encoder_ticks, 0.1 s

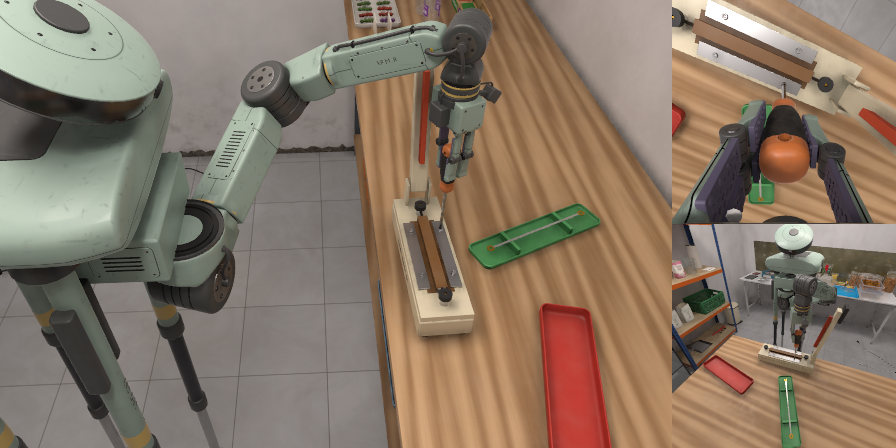R joints -71 113 68 85 -113 -112 132, 678 203 234, 0 0 -100, -43 90 0, 31. Torso joints 603. Base. Camera 443 -657 889, 2 73 -68, 100 -4 -1
1235,3334,2826,3014,763,777,3555,31,603,0,0,2048

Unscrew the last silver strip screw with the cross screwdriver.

1222,3361,2858,3020,735,810,3253,22,603,0,0,2048
